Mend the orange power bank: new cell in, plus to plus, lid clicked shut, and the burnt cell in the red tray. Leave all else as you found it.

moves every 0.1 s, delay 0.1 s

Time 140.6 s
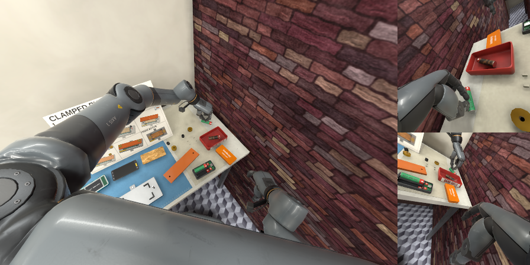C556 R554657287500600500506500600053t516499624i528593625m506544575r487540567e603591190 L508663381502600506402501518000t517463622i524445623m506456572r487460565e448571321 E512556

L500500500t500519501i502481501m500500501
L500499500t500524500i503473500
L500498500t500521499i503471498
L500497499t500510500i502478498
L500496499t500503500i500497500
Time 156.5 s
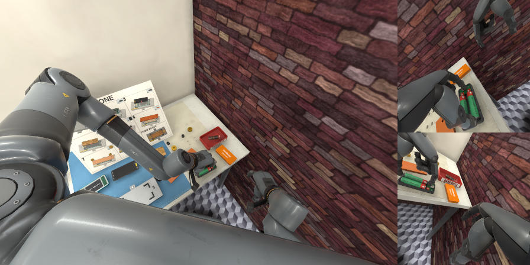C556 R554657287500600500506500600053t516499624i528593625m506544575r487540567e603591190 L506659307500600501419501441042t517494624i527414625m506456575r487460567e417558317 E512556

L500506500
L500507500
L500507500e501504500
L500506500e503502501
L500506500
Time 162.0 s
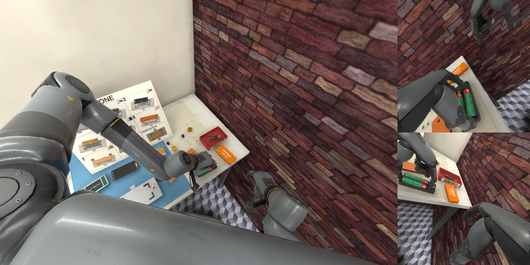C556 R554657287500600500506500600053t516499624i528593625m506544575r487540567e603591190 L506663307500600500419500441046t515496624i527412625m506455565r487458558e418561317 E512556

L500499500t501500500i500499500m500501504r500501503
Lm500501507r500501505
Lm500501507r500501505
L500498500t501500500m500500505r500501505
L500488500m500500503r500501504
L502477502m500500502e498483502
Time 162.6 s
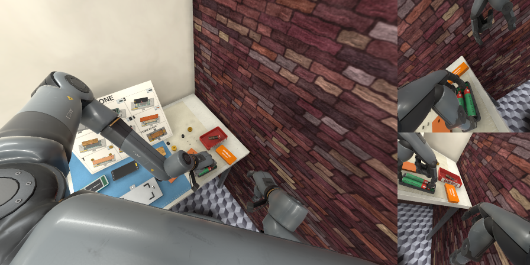C556 R554657287500600500506500600053t516499624i528593625m506544575r487540567e603591190 L506663307500600500419500441046t516496624i527411625m506456572r487459563e418561317 E512556

L514476512500497499500r500500502e510482507
L526482522500494499500m500500501
L536492530500492500500
L540500534500491500500e536503511
L538505533501491499500e536509508
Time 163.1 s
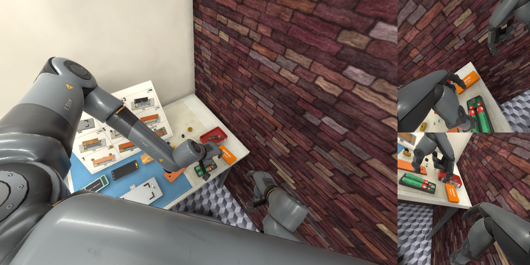C556 R554657287500600500506500600053t516499624i528593625m506544575r487540567e603591190 L516654316501600500424501435046t517496624i527411625m506456575r487460567e425554321 E512556

L533507529501492499500e531510505
L524507521501493499500e523510502
L517504515501495499500e516507501
L509502507
L502501502
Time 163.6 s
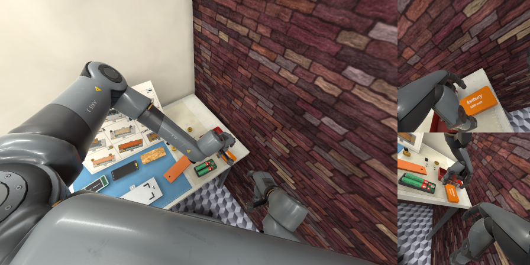C556 R554657287500600500506500600053t516499624i528593625m506544575r487540567e603591190 L532657329501600501433502426046t517496624i527411625m506456575r487460567e440559324 E512556

hold
L499500500
hold
hold
hold
hold
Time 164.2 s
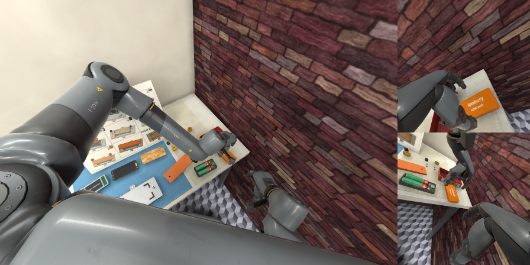C556 R554656287500600500506500600053t516499624i528593625m506544575r487540567e603591190 L532657330502600501433502425046t517496624i527411625m506456575r487460567e440559324 E512556

L501509499i500501500
L502518497t500493500i499508500m500500499r500500499
L502520497t500499500i500503500m500500501r500499500
L502516498t500495500i500506500m500500499r500500499
L500513499t500501500i500498500m500500501r500500501
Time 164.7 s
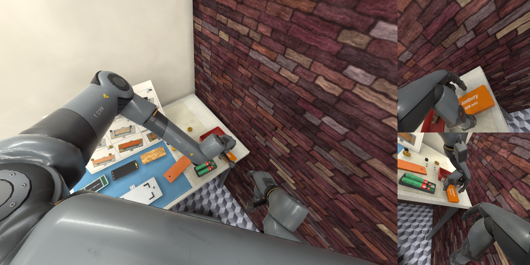C556 R554656287500600500506500600053t516499624i528593625m506544575r487540567e603591190 L533664329501600501434502425040t517493624i527416625m506456575r487459566e442564323 E512556

L500511499e504506498
hold
hold
hold
hold
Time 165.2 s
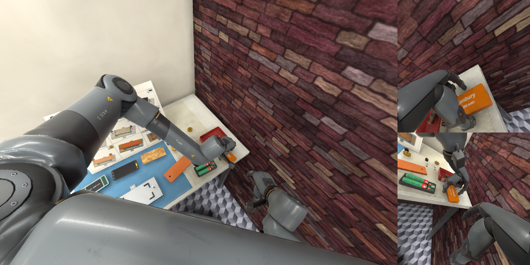C556 R554657287500600500506500600053t516499624i528593625m506544575r487540567e603591190 L534666329501600501433501425041t516493623i527415625m506456575r487460567e443566323 E512556

L498504499t501498500i500503500
L498502499t501496500i500505500
L499501500t501496500
Lt501496500i500505500
Li500505500
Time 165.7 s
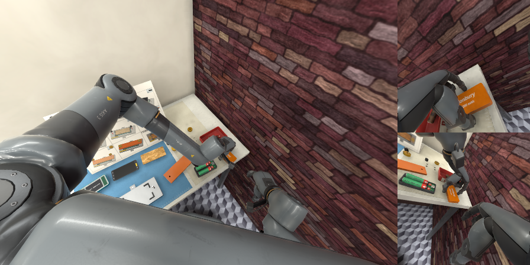C556 R554657287500600500506500600053t516499624i528593625m506544575r487540567e603591190 L533666329501600501433501426037t516492623i527419625m506456575r487460567e443566322 E512556

Li500505500
Lt501495500i500505500
Li500505500
Li500505500
Li500503499m500500499r500500499
Lt501488500i499509498m500500497r500500497
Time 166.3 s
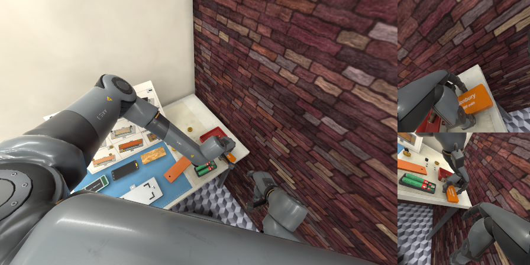C556 R554657287500600500506500600053t516499624i528593625m506544575r487540567e603591190 L533666329501600501433502426033t516491623i526426625m506456575r487460567e443566322 E512556

Lt502481498i499515496
Lt502479498i499516496m500500497r500500497
Lt502478497i499516496m500500497r500500497
Li499517496m500500497r500500497
Lm500500497r500500497
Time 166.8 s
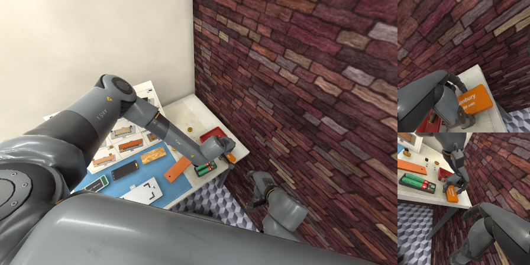C556 R554657287500600500506500600053t516499624i528593625m506544575r487540567e603591190 L533666329501600501433502425031t516490623i526428624m506456571r487460563e443566322 E512556

Lt503479498m500500497r500500497
L499501501
Lm500500497r500499497
hold
L499499501m500500497
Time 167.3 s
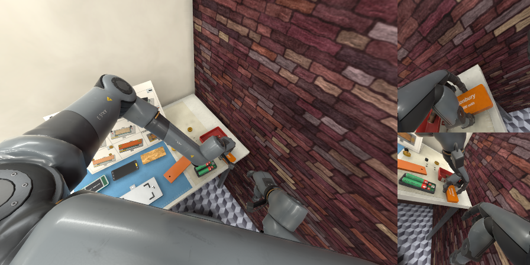C556 R554657287500600500506500600053t516499624i528593625m506544575r487540567e603591190 L533666329501600501433502425031t515489623i526427625m506456567r487459559e443566322 E512556

L499489500r500499499
L498478498500499500500
L486474489500494500500m500499499r500499499e487483503
L473476480500488500500e480486501
L467482474500482500500
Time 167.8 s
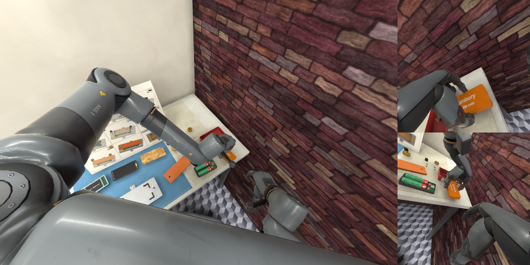C556 R554657287500600500506500600053t516499624i528593625m506544575r487540567e603591189 L530659327501600501436502423031t515488623i526427625m506456564r487458557e439561323 E512556

L466488475500477500500
L473494481500474501500
L481499488500473501500e502517496
L487501491501473501500e507518497
L488501492501472501500e507520496
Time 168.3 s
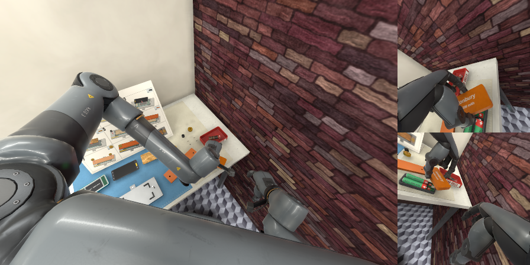C556 R554656287500600500506500600053t516499624i528593625m506544575r487540567e603591190 L516652317501600501473502404031t515488623i526427625m506455564r486457557e433564321 E512556

L488500492500473500500e507521494
L488501493500473500500e505521493
L488501493500473500500e505523491
L488501493500473501500t505480498e504522491
L489501494501475501500e504520491
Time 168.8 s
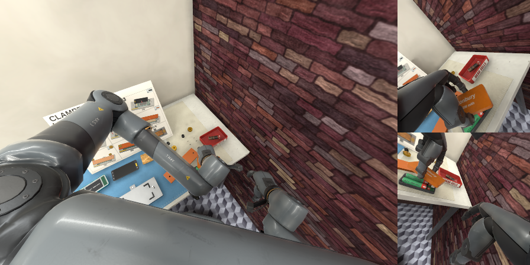C556 R554657287500600500506500600053t516499624i528593625m506544575r487540567e603591190 L509653313500600501524501403031t515488623i526427625m506455564r486457557e435576318 E512556

L491501495501478500500e503517491
L493501495500483500500
L494500497500488500500
hold
hold
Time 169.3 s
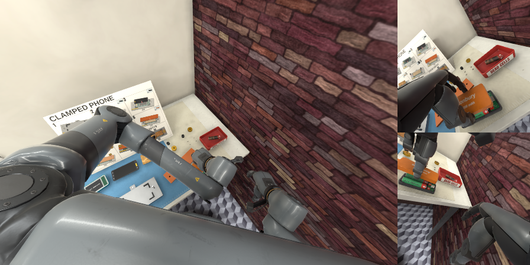C556 R554657287500600500506500600053t516499624i528593625m506544575r487540567e603591190 L504653311499600502558502418031t517489624i526427625m506455564r486457557e435584313 E512556

L500500500500500501500
hold
hold
hold
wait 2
L503509501
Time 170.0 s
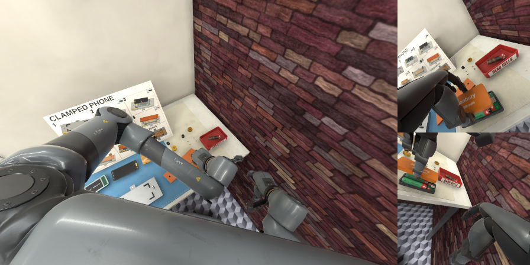C556 R554657287500600500506500600053t516499624i528593625m506544575r487540567e603591190 L504653311499600502559502419031t517489624i526427625m506455564r486457557e436585313 E512556

L506516502
L505517501
L503513501
L501511501t502480498
L500509500
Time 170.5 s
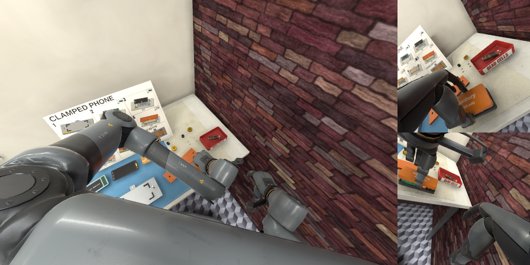C556 R554657287500600500506500600053t516499624i528593625m506544575r487540567e603591190 L506660311498600502559502419031t517489624i526427625m506455564r486457557e438587312 E512556

L500508500500499499500e502500501
L500506500e502500501
L500503500500500500500
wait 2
L500501500
L500500500
L500500500500499500500
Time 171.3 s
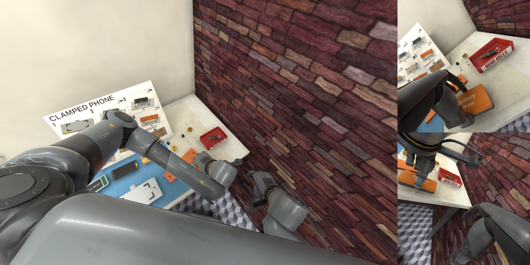C556 R554657287500600500506500600053t516499624i528593625m506544575r487540567e603591190 L506663311499600502559502419031t515488624i526427625m506455564r486457557e439588312 E512556

hold
L500501499500499500500
L500502499500499500500
hold
Lt505480498
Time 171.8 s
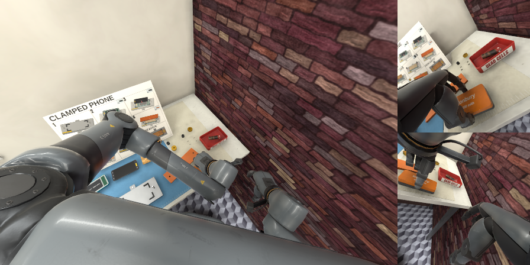C556 R554657287500600500506500600053t516499624i528593625m506544575r487540567e603591190 L506663311499600502561502420031t515488624i526427625m506455564r486457557e439588312 E512556

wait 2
L500501500t502490499i499509498
L500500500t499500500i500501500
Lt499501500i500499500
Lt500502500i500499500
Lt500502500i500498500
Lt500502500i500498500
Lt501507500i501489500m500501504r500501504
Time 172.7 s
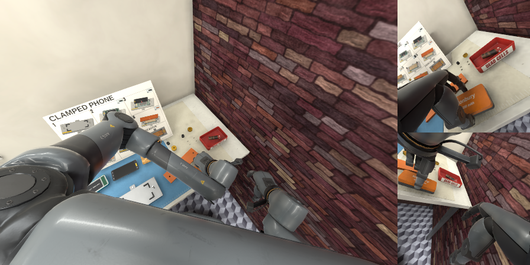C556 R554657287500600500506500600053t516499624i528593625m506544575r487540567e603591190 L506663311499600502561502420035t515491624i526424625m506455564r486457557e439588311 E512556

Li501489500m500501507r500502506
Lt502503500m500502508r500502507
Lm500500506r500501505
Lm500500504r500500504
Lm500499503r500500503
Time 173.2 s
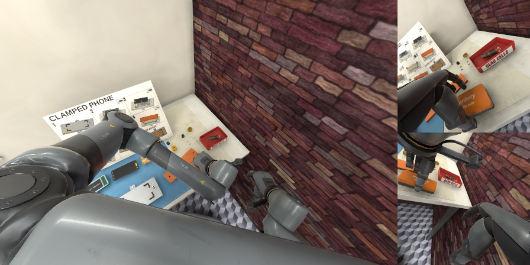C556 R554657287500600500506500600053t516499624i528593625m506544575r487540567e603591190 L506663311499600502561502420045t517496624i527413625m506457572r487460564e439588311 E512556

L500499500t500498500i500503500
L500493500t500492500i499509500
L500488500t500489500i499512500
L501488499t500490500i499512500
L502492497t500491500i499512500
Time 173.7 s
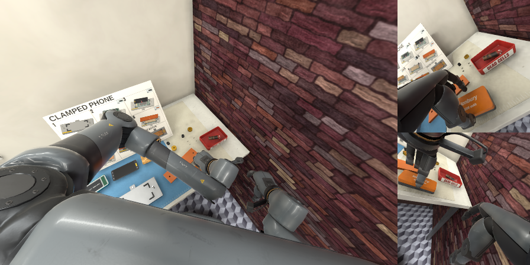C556 R554657287500600500506500600053t516499624i528593625m506544575r487540567e603591190 L506659311499600502561502420032t517488624i526422625m506456575r487460566e439587312 E512556

L501496498t500493500i499512500
Lt500493500i499505500
Lt500491500i499505500
L500500500t500496500i500501500
Lt500498499i499507499m500500499r500500499
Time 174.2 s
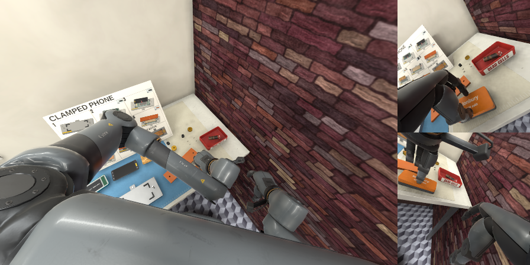C556 R554657287500600500506500600053t516499624i528593625m506544575r487540567e603591190 L507658311499600502561502420015t517476624i525434625m506456575r487460566e439587312 E512556

Lt500499500i500502500m500500501r500500501
Lt500496500
Lm500500501r500500501
Lt500499500i500501500
Lt500496499i499504499m500500498r500500499
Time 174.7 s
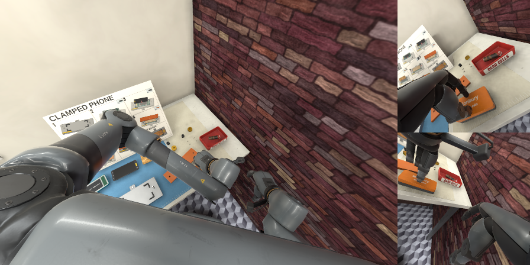C556 R554657287500600500506500600053t516499624i528593625m506544575r487540567e603591190 L507658311499600502561502420009t517472624i525437625m506456575r487460567e439587312 E512556

Lt500498500i500499500m500500499
Li500498500
L500504500m500500501
L500509500
L500511500
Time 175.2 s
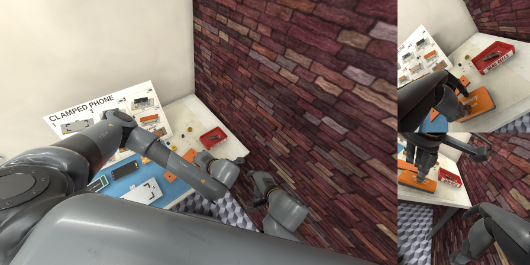C556 R554657287500600500506500600053t516499624i528593625m506544575r487540567e603591190 L507659311499600502561502420008t517471624i525437625m506456575r487460566e439587312 E512556

L499511500
L498514500
L498517500t501502501e504503499
L497518501t502503501
Lt502504502
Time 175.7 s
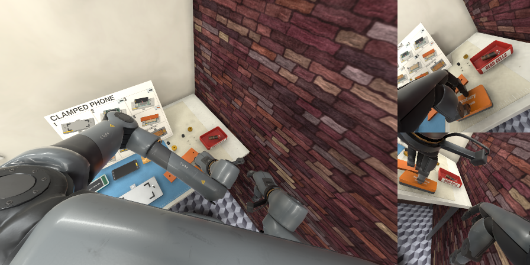C556 R554657288500600500506500600053t516499624i528593625m506544575r487540567e603591191 L508660312501600502560501420005t516467622i525436625m506456575r487460566e440588313 E512556

Lt502501501i500503499
Lt502497500i500507498m500500498r500500498
L497516502t502495499i499508498m500500497r500500497
L496509502t502498500i500505499r500500498
L495501503t501504502i500497501m500500501r500500501
L497495503t501508502i501492502r500500503
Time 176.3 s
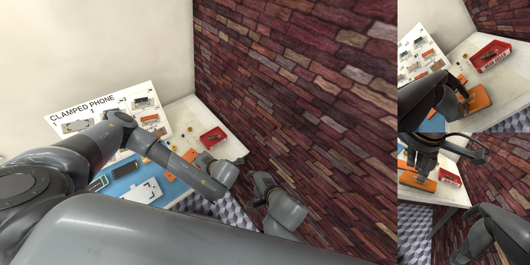C556 R554656287500600500506500600053t516499624i528593625m506544575r487540567e603591191 L508660311501600501560500420000t516465621i524443623m506456573r487460564e439588313 E512556

L499491501t500508502
L500492499m500500501
Lt500502500
L500499499
hold
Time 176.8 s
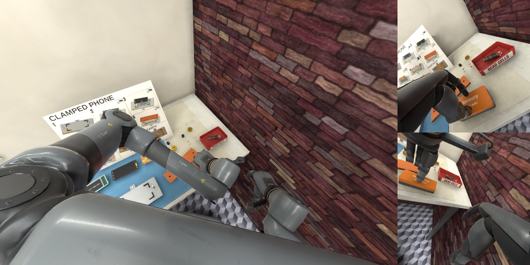C556 R554656287500600500506500600053t516499624i528593625m506544575r487540567e603591190 L507657311499600502561502420011t517473624i525435625m506456575r487460567e439587312 E512556

L499501500t500502500i500497500
L496502500500501500500t500508500i501492500
L492503499t500513500i501487500
L494503499500501500500t500517500i502484500
Lt500513500i501487500
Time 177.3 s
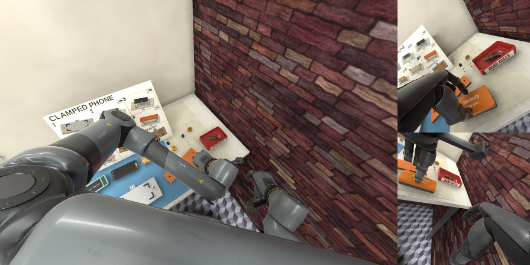C556 R554656287500600500506500600053t516499624i528593625m506544575r487540567e603591190 L505658310499600502560502420021t517479623i526428625m506456575r487460567e437587312 E512556

hold
L500500500
hold
Lt500501500
hold
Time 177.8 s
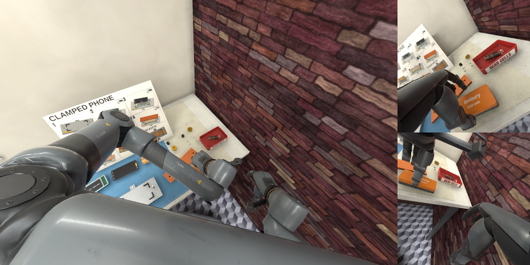C556 R554656287500600500506500600053t516499624i528593625m506544575r487540567e603591190 L505658310499600502559502420041t517493623i527415625m506456575r487460567e437587312 E512556

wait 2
L500501500
L500505500
L500510500
L500512500e504501499
L500511500
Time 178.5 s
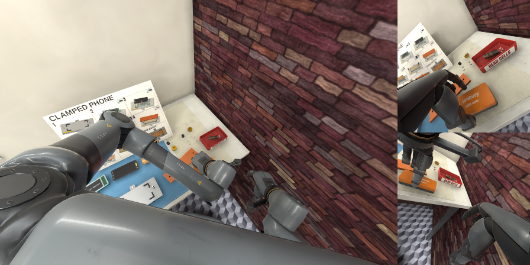C556 R554656287500600500506500600053t516499624i528593625m506544575r487540567e603591190 L505661310499600501559502420041t517493623i527415625m506456575r487460567e437588311 E512556

L499507500
hold
L500500500
hold
Lt500498500i500503500
Lt500496500i499505500
Lt500496500
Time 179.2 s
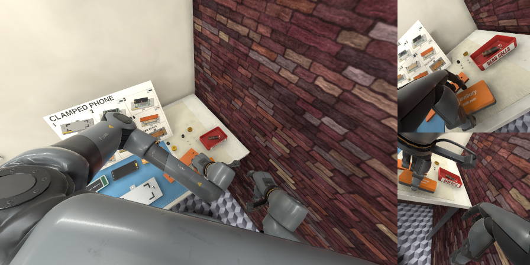C556 R554657287500600500506500600053t516499624i528593625m506544575r487540567e603591190 L504664310499600502559502420041t517493623i527415625m506456575r487460567e438588311 E512556

Lt500496500i499505500
Lt500497500i499505500
Lt500497500i499505500
Lt500497500i499505500
hold
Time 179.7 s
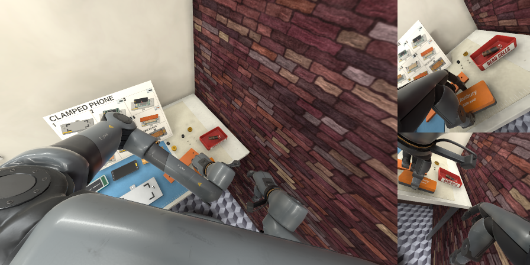C556 R554657287500600500506500600053t516499624i528593625m506544575r487540567e603591190 L505664310499600502559502420032t517488623i526423625m506456575r487460567e438588311 E512556

Lt501489499i499512498m500500498r500500498
Lt501480497i498519495m500500497r500500497
Lt502478497i498521495
Lt502476496i498523494m500500497r500500497
Lt504476496m500500497r500500497
Lm500500497
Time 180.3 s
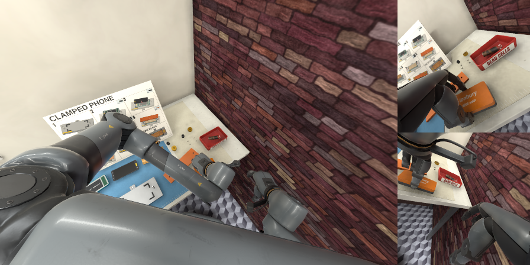C556 R554657287500600500506500600053t516499624i528593625m506544575r487540567e603591190 L504664310499600501559502420029t515486623i526425625m506456572r487460564e438588311 E512556

Lm500500497r500500497
L500499500
L500495500m500500497r500500497
L500491500
L500490500t505476496m500500497r500499498
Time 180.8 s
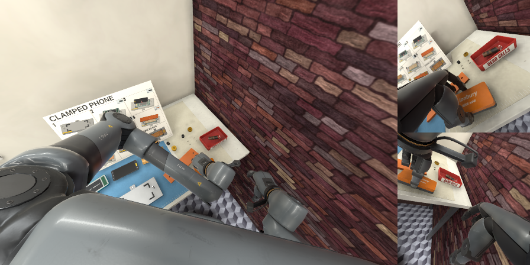C556 R554657287500600500506500600053t516499624i528593625m506544575r487540567e603591189 L505663310499600501559502420029t515486623i526425625m506456567r487460559e438588311 E512556

L500490500
L500493500
Lt505476496m500499499r500499499
hold
hold
